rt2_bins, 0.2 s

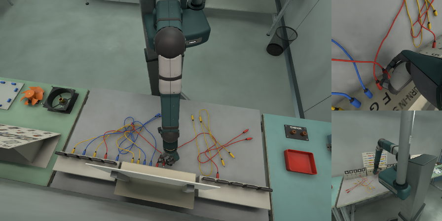R 647 -133 42, 34 -65 -68, 23 76 -61, 1, tips 18 34 106, 19 55 108, 7 45 62. Base. Camera 790 -132 943, -44 6 -90, 17 98 -1

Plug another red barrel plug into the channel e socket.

0 128 128 128 135 144 115 255 128 128 128 128 128 128 128 128 128 128 128 128
